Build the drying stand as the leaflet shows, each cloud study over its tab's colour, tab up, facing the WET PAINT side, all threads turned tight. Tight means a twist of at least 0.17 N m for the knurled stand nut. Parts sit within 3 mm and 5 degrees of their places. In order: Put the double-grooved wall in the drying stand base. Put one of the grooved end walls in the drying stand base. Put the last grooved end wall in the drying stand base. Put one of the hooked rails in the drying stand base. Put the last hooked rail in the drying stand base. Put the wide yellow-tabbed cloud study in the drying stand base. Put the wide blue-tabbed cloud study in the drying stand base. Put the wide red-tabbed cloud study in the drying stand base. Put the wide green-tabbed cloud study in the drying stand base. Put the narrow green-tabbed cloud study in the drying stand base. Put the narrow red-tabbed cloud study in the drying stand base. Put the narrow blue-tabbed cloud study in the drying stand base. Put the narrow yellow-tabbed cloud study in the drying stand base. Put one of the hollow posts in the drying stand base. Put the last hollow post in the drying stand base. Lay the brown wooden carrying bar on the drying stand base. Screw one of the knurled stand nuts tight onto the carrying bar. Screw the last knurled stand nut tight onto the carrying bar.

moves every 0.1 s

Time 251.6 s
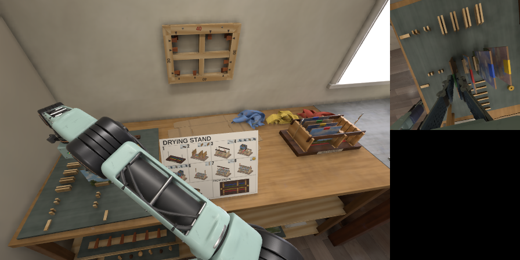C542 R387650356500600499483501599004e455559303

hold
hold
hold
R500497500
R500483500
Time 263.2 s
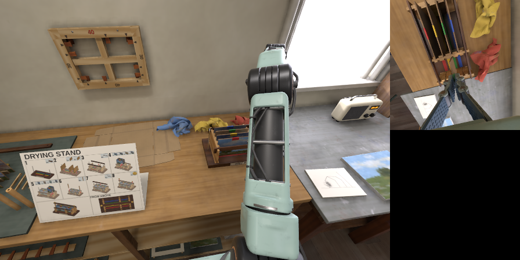C542 R581622418510600502486500599003e541545336

R497504500
R500507500500500501500
R503508500500500503500
R506509500499500506500
R509514501499500507500
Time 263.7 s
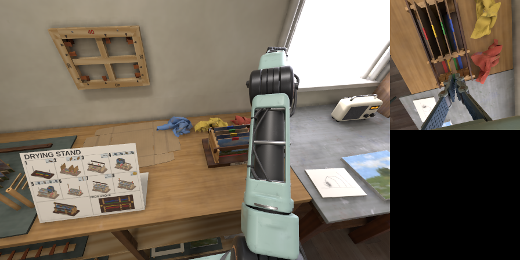C542 R581625418506600501486500599003e543547337

R510521502499500507500
R506527501
R502532500
R500531500500500500500
R500529500
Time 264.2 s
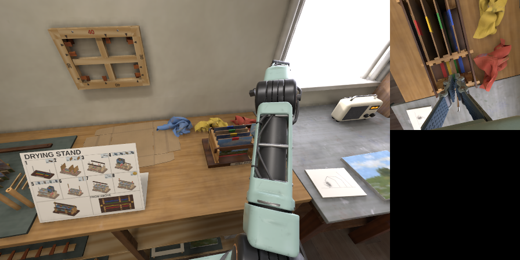C542 R584640419499600500486500599003e549555340

R501521500
R500512500
R499505500
hold
hold
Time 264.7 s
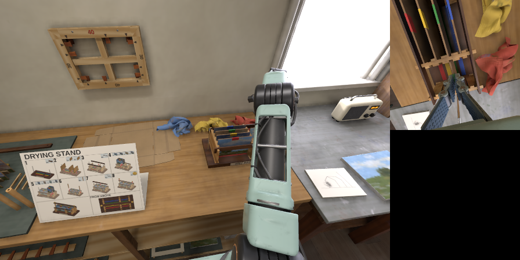C542 R584646419499600500487500599003e548557341

R501500500500500500514
hold
hold
hold
R499496500
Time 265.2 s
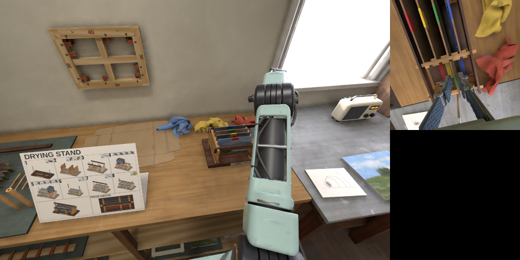C542 R584646419499600500487500599020e549557341

R499481500
R497466499
R488460496
R476463494
R464474491
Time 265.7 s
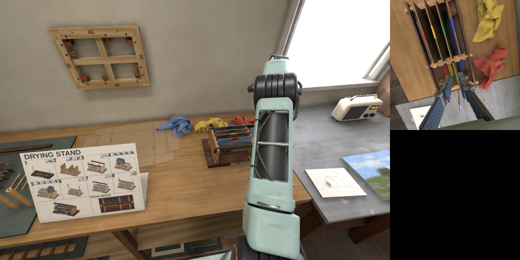C542 R579631417499600500486499599020e545548337

R456484489
R453493487
R452497487
R449500487500499500500
R447500487
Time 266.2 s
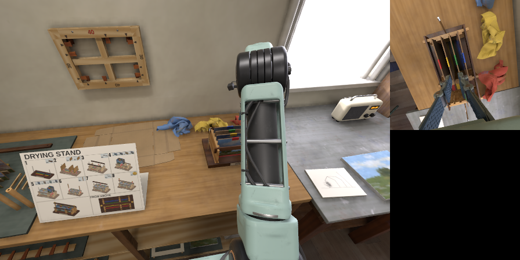C542 R553626411500600501486499599020e529533329

R451500487
R460501489
R477501494
hold
hold
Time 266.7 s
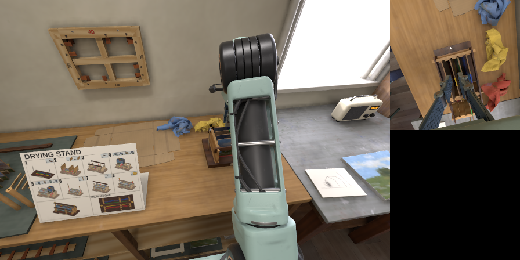C542 R536626406500600501486499599020e521528324

hold
hold
B500501500
B500504500
B500507500
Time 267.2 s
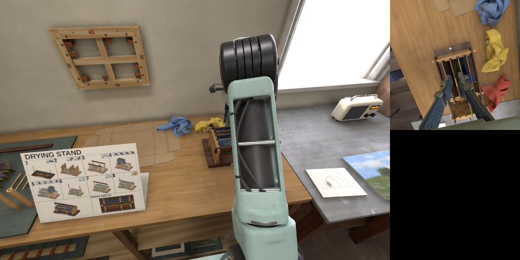C542 R536627406499600500486500599020e521528324

B500509500
B500511500
B500513500
B500516500
B500519500
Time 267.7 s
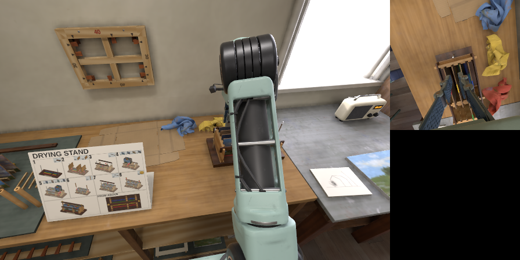C542 R536626406500600500486500599020e522528324

B500521500
B500523500
B500525500
B500527500
B500529500
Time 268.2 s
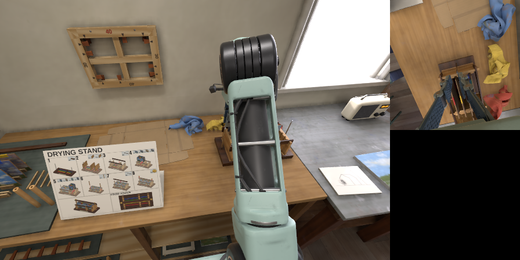C542 R537626406500600500486500599020e523528325

B500530500
B500533500
B500534500
B500535500
B500536500
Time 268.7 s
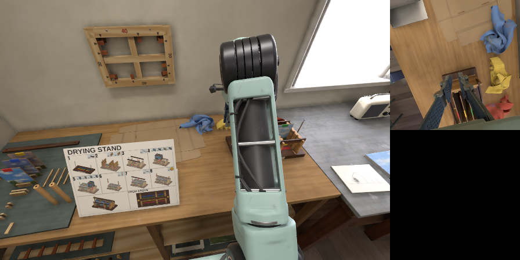C542 R536626406500600500486500599020e523528325

B500537500
B500538500
B500539500
B500539500
B500539500
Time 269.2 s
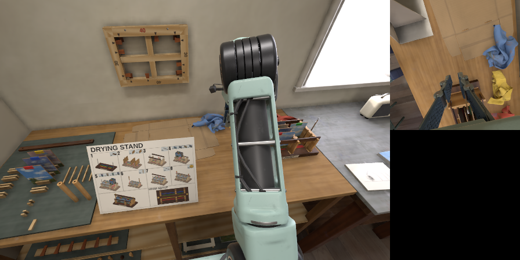C542 R537626406500600500486500599020e523528325

B500540500
B500541500
B500540500
B500540500
B500539500
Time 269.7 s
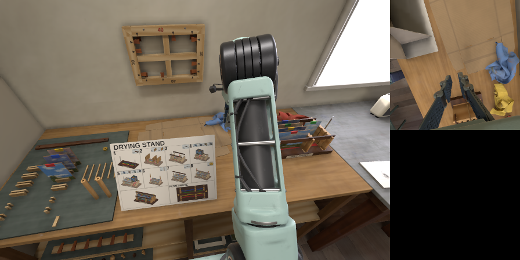C542 R536627406500600500486500599020e523528325

B500539500
B500538500
B500538500
B500537500
B500536500
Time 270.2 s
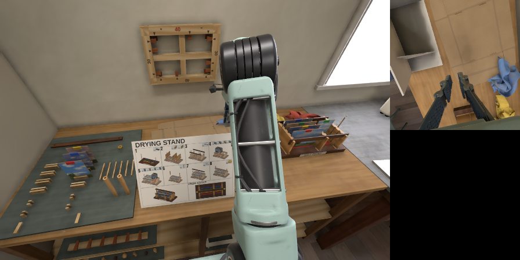C542 R537626406500600500486500599020e523528325

B500534499
B500532500
B500531500
B500529500
B500528500
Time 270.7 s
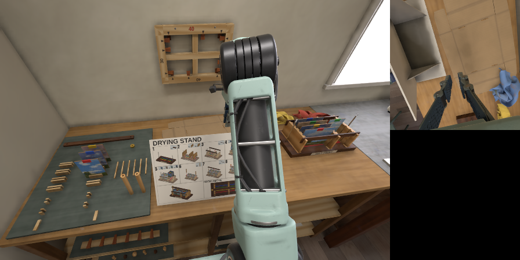C542 R537626406500600500486500599020e523528325

B500526500
B500523500
B500521500
B500519500
B500517500
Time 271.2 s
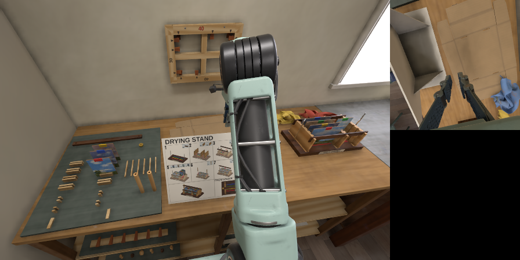C542 R537626406500600500486500599020e522528324

B500514500
B500512500
B500509500
B500507500
hold
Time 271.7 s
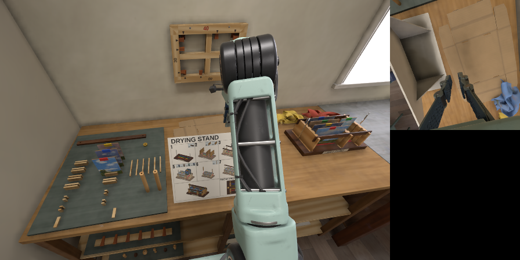C542 R537626406500600500486500599020e521528324

B500501500
hold
hold
hold
R482502499
R463504498
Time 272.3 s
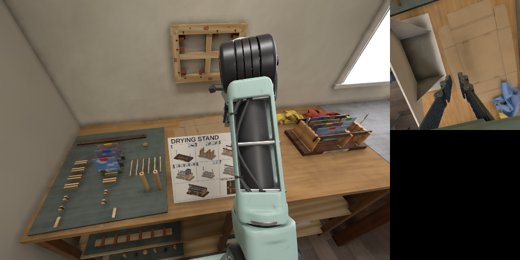C542 R534627406499600500486500599020e520528324

R450504496
R447505495
R446505494
R445506493
R445505492
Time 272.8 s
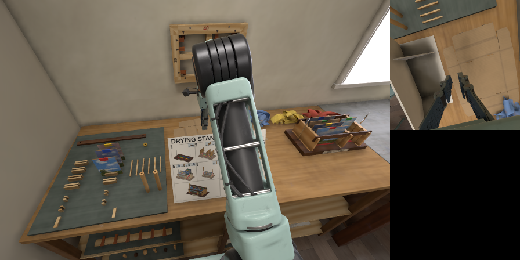C542 R509629404500600500486500599020e508528321

R446505492
R445506491
R446506490
R446505489500499501500
R446505488
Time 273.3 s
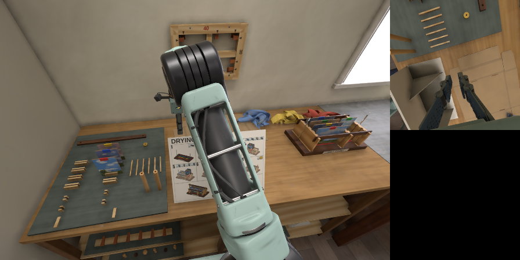C542 R477632398500600500485500599020e496530319

R446506486
R447505486
R447505486
R448506485
R448506484
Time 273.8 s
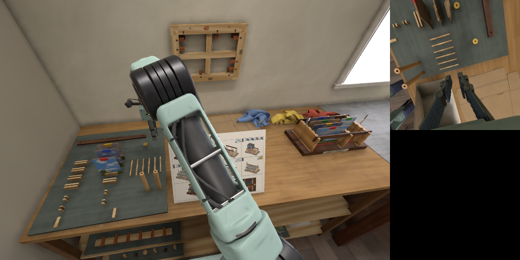C542 R451635392500600500485500599020e483536316

R448505482
R448505482
R449505481
R450506481
R449506480
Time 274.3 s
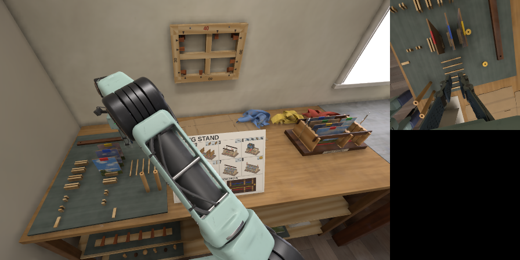C542 R423638382500600500485500599020e470545313

R449506479
R451505479
R457504480500499501500
R464504483
R480503490
